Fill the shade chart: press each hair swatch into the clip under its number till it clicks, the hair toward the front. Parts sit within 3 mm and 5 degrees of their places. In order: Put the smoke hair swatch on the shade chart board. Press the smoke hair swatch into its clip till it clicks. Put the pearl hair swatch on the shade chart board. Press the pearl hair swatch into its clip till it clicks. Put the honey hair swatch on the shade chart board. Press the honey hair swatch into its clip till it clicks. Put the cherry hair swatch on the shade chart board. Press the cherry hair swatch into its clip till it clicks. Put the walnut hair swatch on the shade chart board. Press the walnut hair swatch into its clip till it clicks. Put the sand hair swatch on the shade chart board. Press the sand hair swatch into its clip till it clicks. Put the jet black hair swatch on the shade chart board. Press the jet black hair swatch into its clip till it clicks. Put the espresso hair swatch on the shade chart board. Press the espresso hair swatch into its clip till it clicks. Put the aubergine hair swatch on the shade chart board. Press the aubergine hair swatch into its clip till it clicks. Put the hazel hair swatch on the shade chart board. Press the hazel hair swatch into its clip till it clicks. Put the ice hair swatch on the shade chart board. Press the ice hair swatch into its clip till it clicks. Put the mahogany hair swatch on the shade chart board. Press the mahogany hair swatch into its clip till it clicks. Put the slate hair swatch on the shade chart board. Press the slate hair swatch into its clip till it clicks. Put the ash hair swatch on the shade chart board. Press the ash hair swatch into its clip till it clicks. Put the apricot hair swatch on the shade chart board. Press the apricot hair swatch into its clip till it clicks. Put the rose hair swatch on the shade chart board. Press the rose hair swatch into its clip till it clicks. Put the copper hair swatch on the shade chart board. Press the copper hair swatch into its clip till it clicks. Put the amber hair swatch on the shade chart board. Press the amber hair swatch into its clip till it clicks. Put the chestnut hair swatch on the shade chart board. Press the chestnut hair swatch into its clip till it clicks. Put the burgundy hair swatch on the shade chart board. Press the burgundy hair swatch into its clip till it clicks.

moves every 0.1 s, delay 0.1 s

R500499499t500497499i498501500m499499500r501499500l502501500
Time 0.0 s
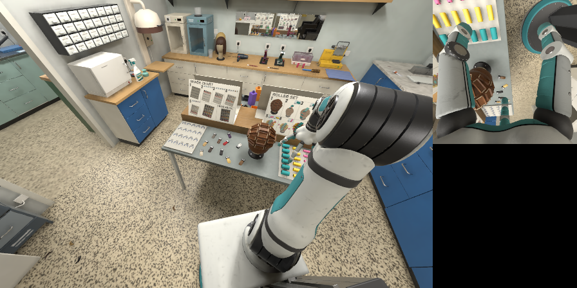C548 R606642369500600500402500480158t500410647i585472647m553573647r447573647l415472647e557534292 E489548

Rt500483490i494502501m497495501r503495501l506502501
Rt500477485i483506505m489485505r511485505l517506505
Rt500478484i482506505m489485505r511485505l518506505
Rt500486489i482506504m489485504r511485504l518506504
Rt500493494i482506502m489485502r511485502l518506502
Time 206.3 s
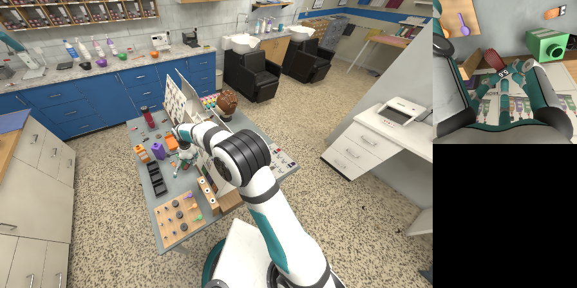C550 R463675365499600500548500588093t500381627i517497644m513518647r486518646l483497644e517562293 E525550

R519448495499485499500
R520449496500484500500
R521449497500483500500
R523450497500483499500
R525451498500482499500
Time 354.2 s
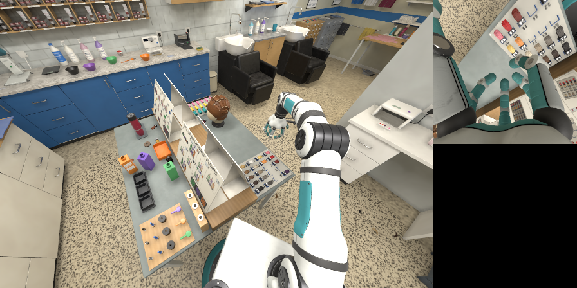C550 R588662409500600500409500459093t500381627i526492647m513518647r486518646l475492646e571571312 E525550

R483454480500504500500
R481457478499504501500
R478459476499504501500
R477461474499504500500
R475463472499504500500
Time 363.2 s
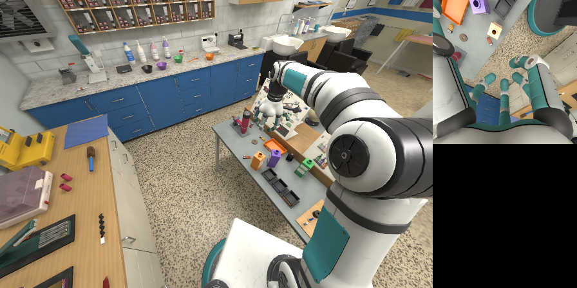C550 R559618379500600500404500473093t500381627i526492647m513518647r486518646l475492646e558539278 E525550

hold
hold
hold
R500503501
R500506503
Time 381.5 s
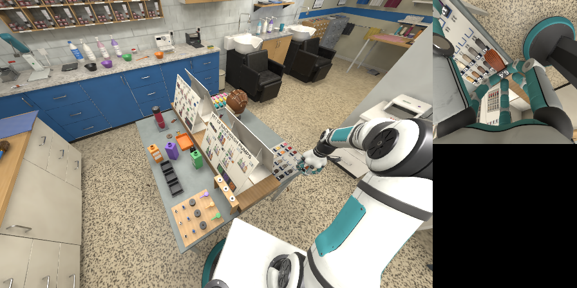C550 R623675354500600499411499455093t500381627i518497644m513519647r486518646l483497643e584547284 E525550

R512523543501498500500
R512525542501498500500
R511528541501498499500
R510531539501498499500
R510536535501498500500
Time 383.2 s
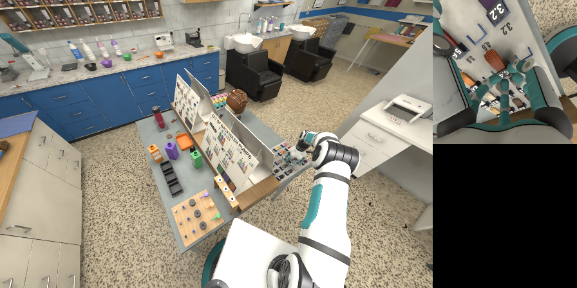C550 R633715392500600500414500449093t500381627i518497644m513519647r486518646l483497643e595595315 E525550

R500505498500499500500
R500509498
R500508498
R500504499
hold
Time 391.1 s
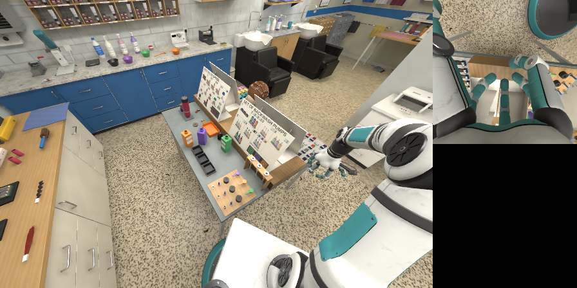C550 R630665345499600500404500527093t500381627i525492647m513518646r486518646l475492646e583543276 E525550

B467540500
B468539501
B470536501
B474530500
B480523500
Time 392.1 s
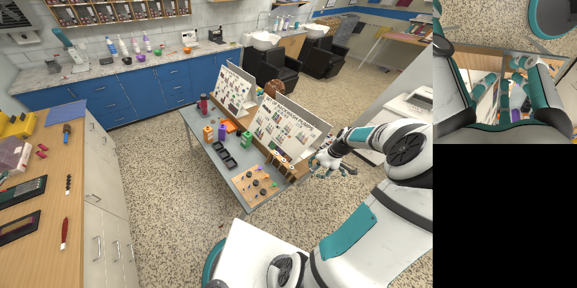C550 R631665346499600500404500527093t500381627i525492647m513518646r486518646l475492646e584543277 E525550

B492539500
B491547500
B490552500
B490554500
B490552500
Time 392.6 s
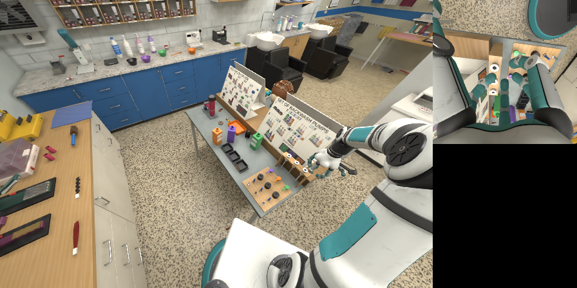C550 R631665346500600500404500527093t500381627i525492647m513518646r486518646l475492646e584543277 E525550

B491547500
B493540500
B494531500
B496520500
B499510500
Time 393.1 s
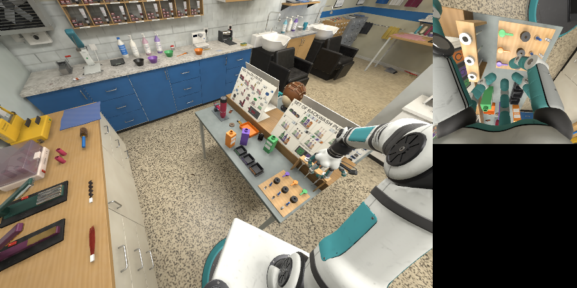C550 R631665345500600500404500527093t500381627i525492647m513518646r486518646l475492646e585543277 E525550

B503509500
B507519500
B512533500
B516544500
B518552500
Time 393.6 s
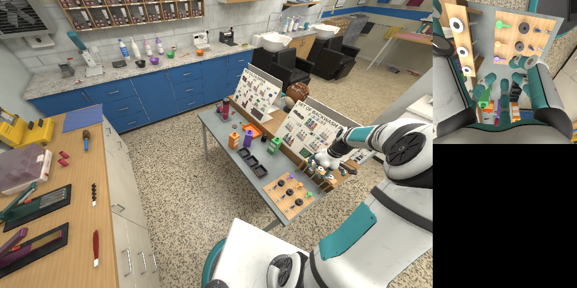C550 R630665346499600500404499527093t500381627i525492647m513518646r486518646l475492646e582543279 E525550

B520556500
B520556499
B518551499
B515543500
B511532500
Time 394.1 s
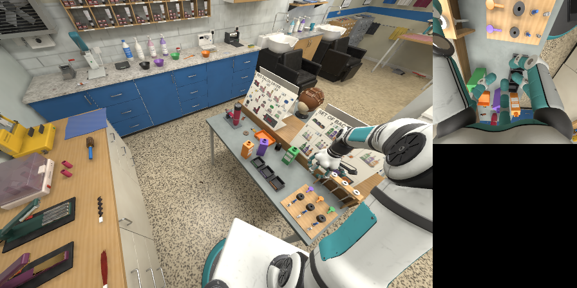C550 R631665345500600500404500527093t500381627i525492647m513518646r486518646l475492646e585543276 E525550

B507519500
B504508500
B505506500
B511512500
B519521500
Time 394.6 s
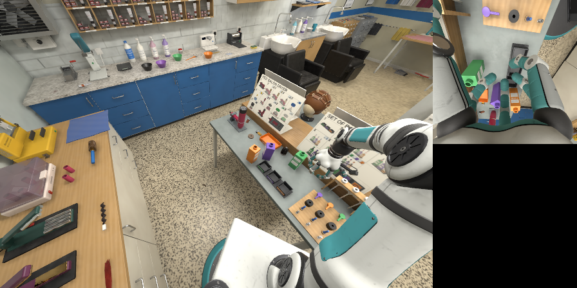C550 R631665345500600500404500527093t500381627i525492647m513518646r486518646l475492646e584543277 E525550

B526529500
B531535500
B536540500
B540545500
B542548500
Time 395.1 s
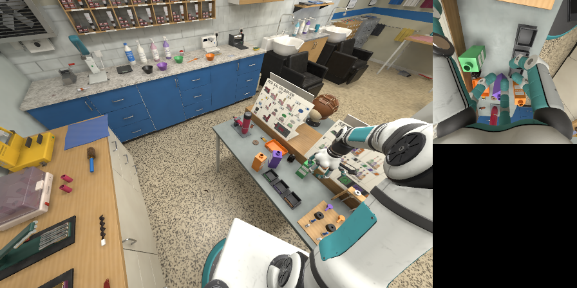C550 R631665346500600500404500527093t500381627i525492647m513518646r486518646l475492646e584543278 E525550

B544550500
B545550500
B547554506
B547551503
B543544499
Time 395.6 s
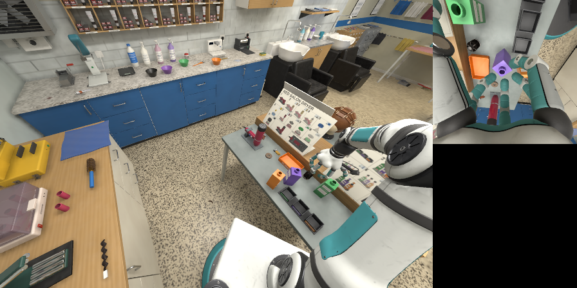C550 R640661347502600501404501527093t500381627i525492647m513518646r486518646l475492646e601543281 E525550

B537536496
R475486494501500497500 B529533498
B522531500
B517524500
B513515500
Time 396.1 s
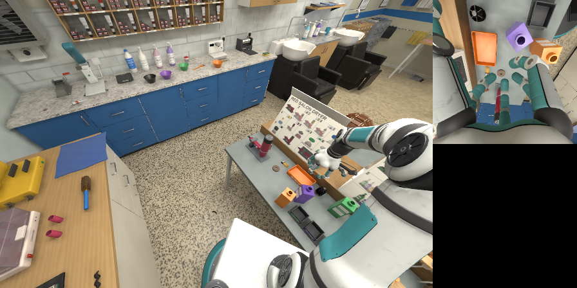C550 R631664345501600500404501528093t500381627i525492647m513518646r486518646l475492646e585542276 E525550

B508507500
hold
hold
hold
hold
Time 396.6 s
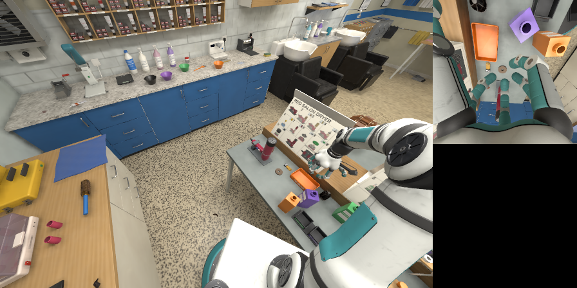C550 R631665345500600500404500528093t500381627i525492647m513518646r486518646l475492646e584543277 E525550

hold
hold
hold
R500501503
R499503508500501500500
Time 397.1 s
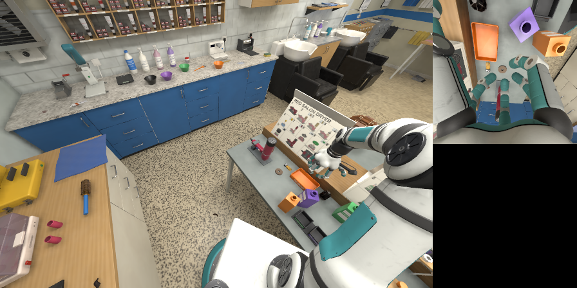C550 R631665346500600500404500528093t500381627i525492647m513518646r486518646l475492646e584543277 E525550

R499505514500505500500
R498507519500510499500
R498511527500518498500
R497515533500525498500
R497517535501528497500
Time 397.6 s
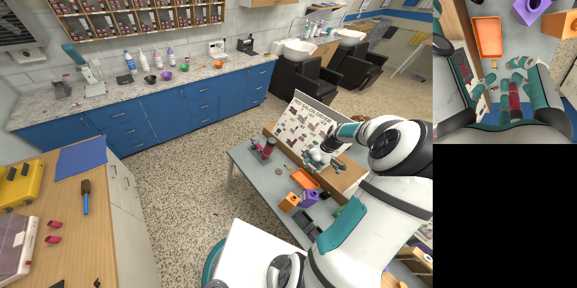C550 R630670357502600499412502547093t500381627i525492647m513518646r486518646l475492646e586548284 E525550

R497517532501530497500
R497517529501530497500
R498518528502530497500
R498520527502530497500
R498521526502530497500
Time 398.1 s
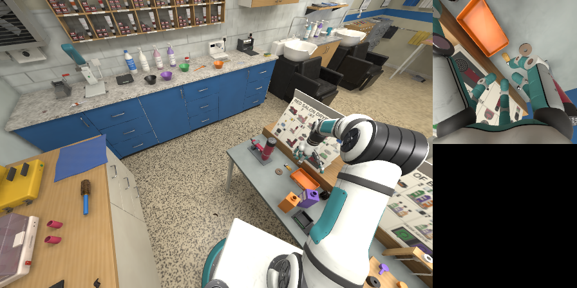C550 R628680374506600498451505587093t500381627i525492647m513518646r486518646l475492646e587559298 E525550

R498524524503530497500
R498528523503530496500
R499532520503529496500
R499535515503526497500
R499529508503517498500
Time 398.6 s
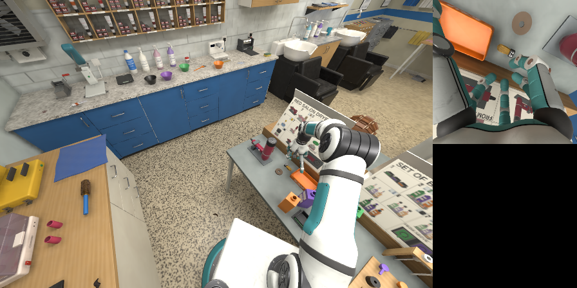C550 R627695387511599497504502600093t500381627i525492647m513518646r486518646l475492646e588575309 E525550

R500520503502509499500
R501511500
R500505499
hold
R500500499
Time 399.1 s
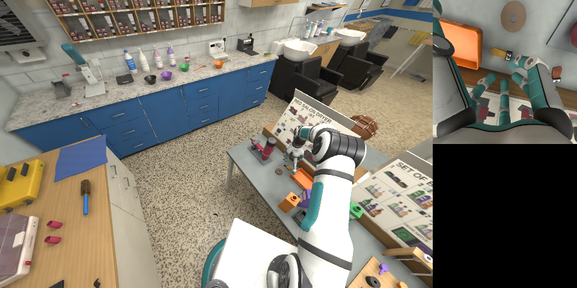C550 R627704389512599498516500599093t500381627i525492647m513518646r486518646l475492646e588582313 E525550

hold
hold
hold
R503508494501500502500
R506519489501500505500
R506528488501500508500
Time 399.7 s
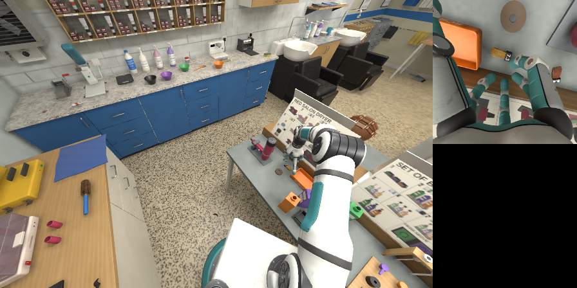C550 R627705388511599498516500599093t500381627i525492647m513518646r486518646l475492646e589583313 E525550

R505530491502499509500
R503523495502499506500
R500514498
R498505501
R496502504m501501501
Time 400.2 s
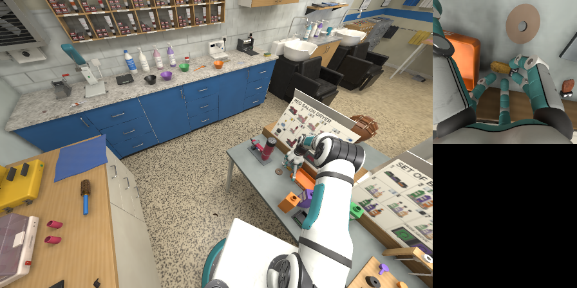C550 R629718385500600500515500599093t500381627i525492647m513517646r486518646l475492646e594591314 E525550

R492502509m503503503
R489501513m504504504
R488500515m506507504
R488501515m509510505
R488501515m510512505
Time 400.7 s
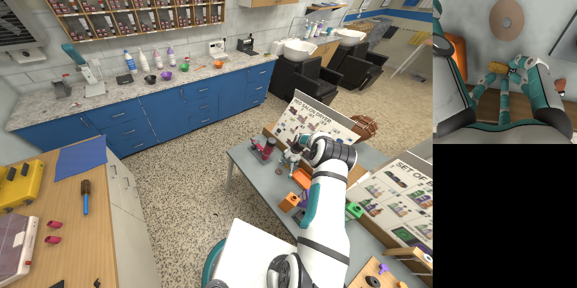C550 R625719391500600500515500599090t500381627i525492647m511515645r486518646l475492646e592594316 E525550

R488501515
R489502512m509512505
R492501508
R495496504499497500500m506510504
R497492501499492500500m504507504
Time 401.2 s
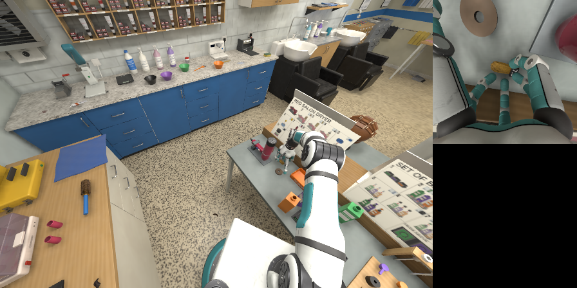C550 R620718399500600501515499599094t500381627i525492647m514519646r486518646l475492646e589599319 E525550

R498489501500483500500m500501502
R498489502500476500500m496494498
R497492504500473500500m495493497
R497496506500473500500m496494497
R496499508500474500500
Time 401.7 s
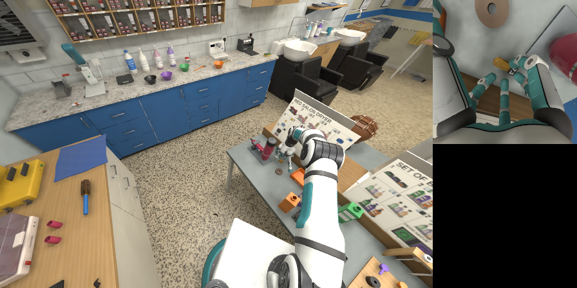C550 R618714400500600500482500598096t500381627i525492647m515521648r486518646l475492646e588597319 E525550

R496501508500476500500
R497501505500484500500
R499500502501492500500
hold
R500499499
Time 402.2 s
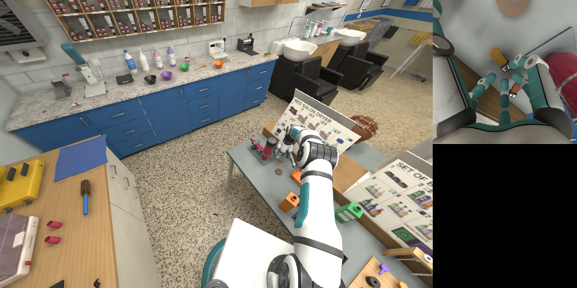C550 R616715404500600500449500586093t500381627i525492647m513518647r486518646l475492646e587601320 E525550

hold
hold
hold
R497506503
R495513506500499500500
R496514505
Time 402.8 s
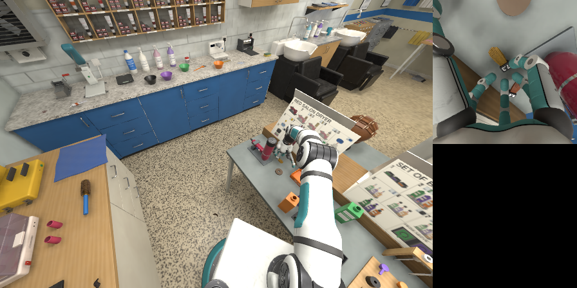C550 R616716405500600500448500586093t500381627i525492647m513518647r486518646l475492646e587603321 E525550

R499510501
hold
R501501498
hold
R500499499
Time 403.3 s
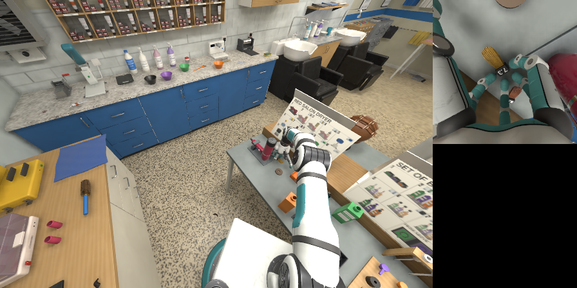C550 R615721406500600500448500585093t500381627i525492647m513518647r486518646l475492646e586608321 E525550

hold
hold
Ri494502501l507502501
Ri486505493l514504493
Ri486505493l514504493
Ri486505493l514504493
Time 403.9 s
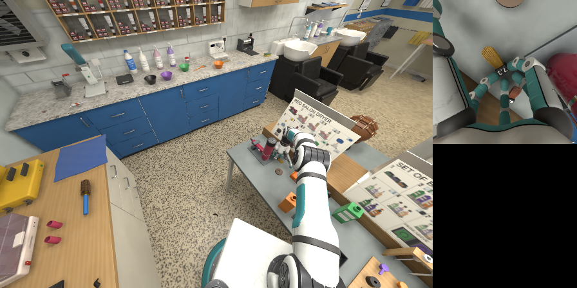C550 R615721406500600500448500585093t500381627i518495645m513518647r486518646l482495644e586608321 E525550

Ri486503492l513503492
Ri486501492l514502492
hold
Rl513500493
hold
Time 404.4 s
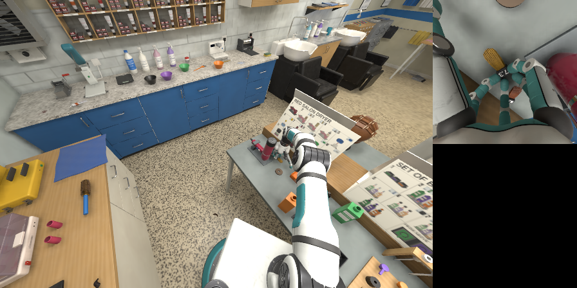C550 R615721406500600500448500585093t500381627i518497644m513518647r486518646l483497643e586608321 E525550

hold
R501491498
R502483497
R506471494500501500500
R509463489500502501500
R513457484500503501500
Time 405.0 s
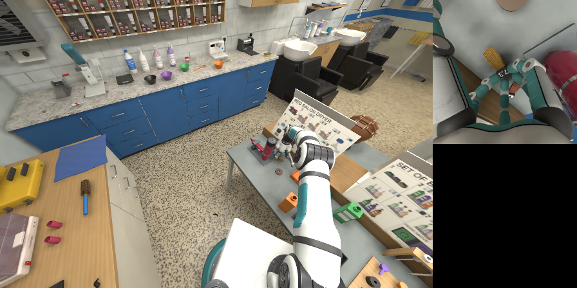C550 R616714405500600500448500585093t500381627i518497644m513518647r486518646l483497643e586602320 E525550

R515456480500503500500
R517457476500504500500
R516459473499504500500
R515462468499504500500
R512464465499504500500
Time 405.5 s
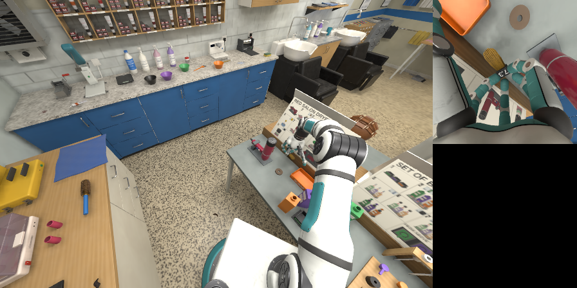C550 R624692395500600501454500589093t500381627i518497644m513518647r486518646l483497643e589580312 E525550

R509467460499505500500
R506471457500505500500
R503474455500504500500
R502475455499504501500
R504474456499504501500
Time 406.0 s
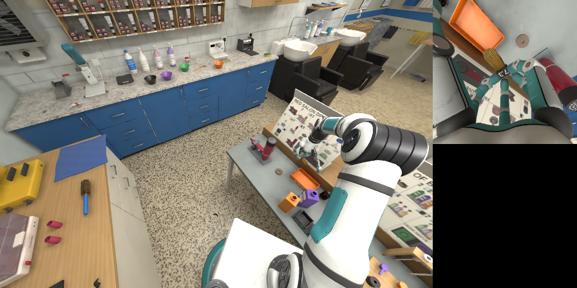C550 R628675374501600501461499592093t500381627i518497644m513518647r486518646l483497643e588558296 E525550

R506471459499504500500
R509469462499503500500
R510469466499503500500
R508476471
R505484478500501500500
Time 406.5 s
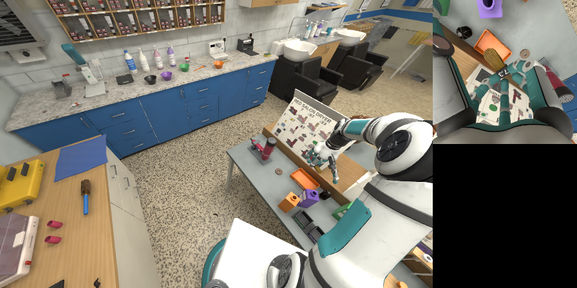C550 R632660353500600500468500595093t500381627i518497644m513518647r486518646l483497643e584544279 E525550

R502492487
hold
R500499499499500500500
hold
hold
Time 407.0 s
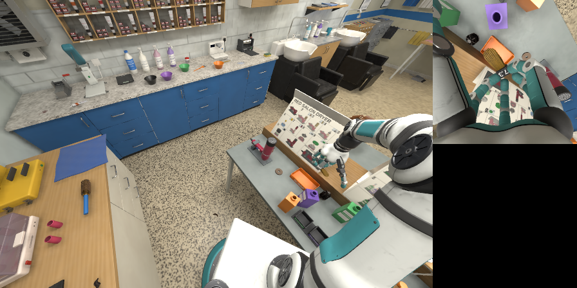C550 R633656347500600500469500595093t500381627i518497644m513518647r486518646l483497643e583541275 E525550

B497497500
B492491500
B486483500
B480477500
B474471500
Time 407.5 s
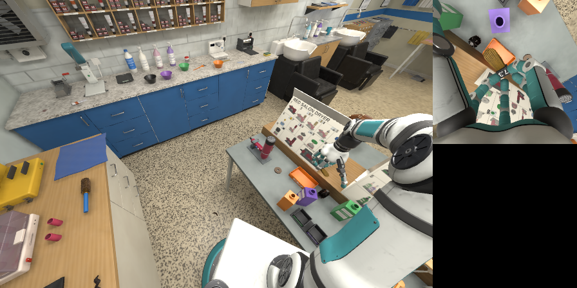C550 R633656346500600500468501595093t500381627i518497644m513518647r486518646l483497643e583541273 E525550

B470466500
B467462500
B463459500
B461456500
B458453497
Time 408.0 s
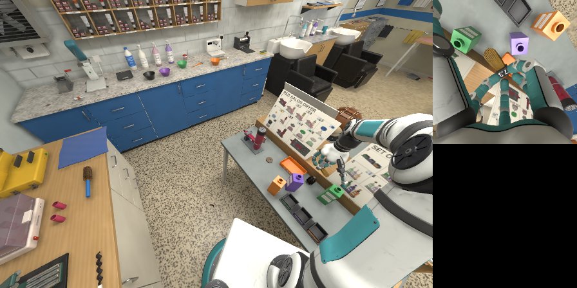C550 R633656347500600500469500595093t500381627i518497644m513518647r486518646l483497643e583541275 E525550

B453450494
B457450498
B460451498
B463455500
B466464503
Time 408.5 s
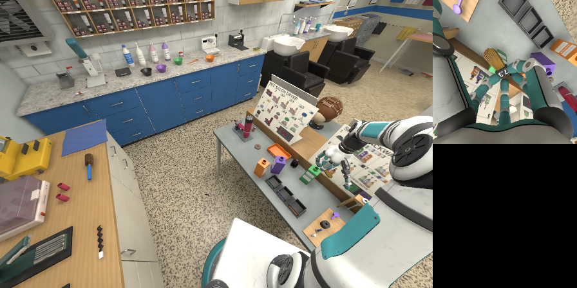C550 R635659346497600500469500595093t500381627i518497644m513518647r486518646l483497643e580543276 E525550

B469469502
B475472501
B481476501
B486482501
B490488501
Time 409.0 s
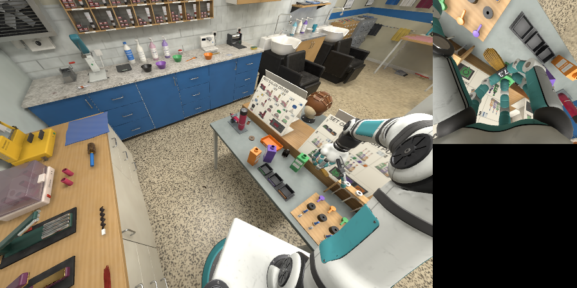C550 R633656347500600500468500595093t500381627i518497644m513518647r486518646l483497643e582541276 E525550

B495494500
B497494500
B495485500
B491473500
B487462500
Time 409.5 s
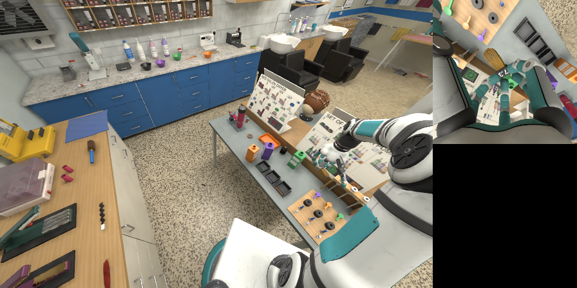C550 R634656347501600499469501595093t500381627i518497644m513518647r486518646l483497643e584541274 E525550

B484454500
B482449500
B481448500
B482450500
B484454500
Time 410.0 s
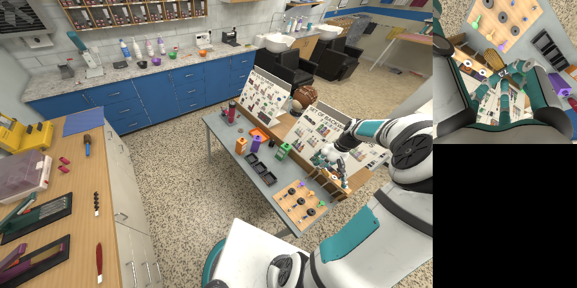C550 R633656347500600500469500595093t500381627i518497644m513518647r486518646l483497643e583541275 E525550

B486461500
B490471500
B494483500
B498492500
B501490500
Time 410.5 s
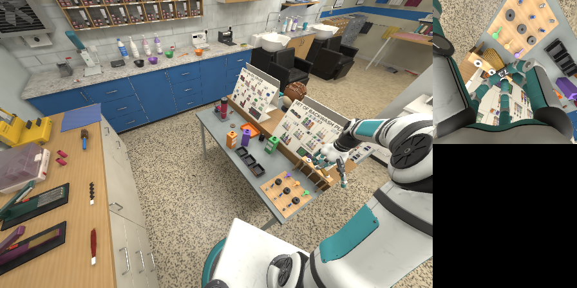C550 R633656348500600500469500595093t500381627i518497644m513518647r486518646l483497643e582542276 E525550

B504478500
B507463500
B509451499
B510444499
B510441499
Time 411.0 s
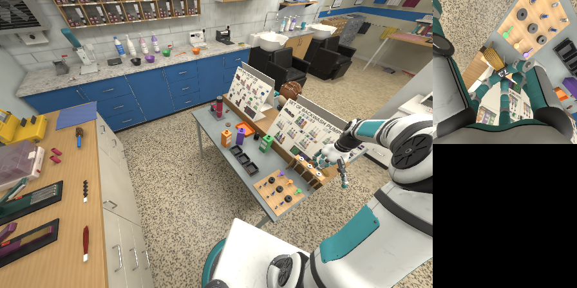C550 R634656347500600500469500595093t500381627i518497644m513518647r486518646l483497643e584541274 E525550

B510442499
B510447500
B508456500
B506467499
B503480499
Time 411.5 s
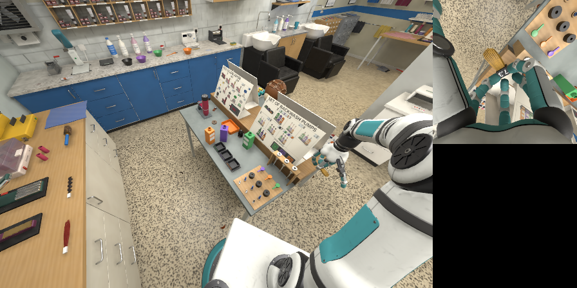C550 R633656347500600500468500595093t500381627i518497644m513518647r486518646l483497643e582541275 E525550

B503491500
B507492500
B516483500
B526471500
B533462500
